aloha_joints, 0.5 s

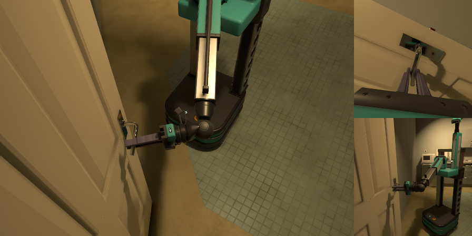R joints -27 76 249 -91 -74 -1, 896 142 1004, 68 -74 -6, -22 -13 -97, 18. Torso joints 681. Camera 1214 576 1855, -48 -33 -81, -53 84 -3
[-0.471, 1.332, 0.249, -1.580, -1.294, -0.024, 0.14, 0.681]

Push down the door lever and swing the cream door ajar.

[-0.594, 1.342, 0.287, -1.568, -1.495, 0.156, 0.00, 0.680]
